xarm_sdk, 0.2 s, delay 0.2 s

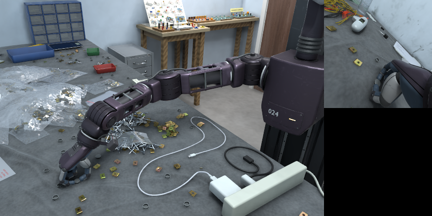R 706 -269 -3, 0 0 -100, 99 -14 0, 6, tips 15 25 90, 16 50 91, 6 37 56, -8 34 51, -18 33 46. Base. Camera 899 302 512, -59 -67 -45, -75 66 1
arm.set_servo_cartesian([705.7, -268.8, -3.0, 179.8, 0.0, 81.9])
arm.set_gripper_position(59)
arm.move_thumb(15.0, 25.2, 90.1)
arm.move_index(15.6, 50.2, 91.1)
arm.move_middle(5.7, 36.7, 55.8)
arm.move_ring(-7.9, 33.8, 50.8)
arm.move_little(-17.5, 32.9, 45.7)
base.move(0.0, 0.0, 0.0)

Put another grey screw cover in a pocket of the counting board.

arm.set_servo_cartesian([705.1, -269.7, 5.9, 180.6, 0.1, 81.9])
arm.set_gripper_position(23)
arm.move_thumb(15.0, 27.3, 89.1)
arm.move_index(16.1, 47.0, 89.9)
arm.move_middle(5.7, 37.7, 55.0)
arm.move_ring(-8.5, 34.8, 48.6)
arm.move_little(-17.8, 34.6, 44.0)
base.move(0.1, 0.0, 0.0)
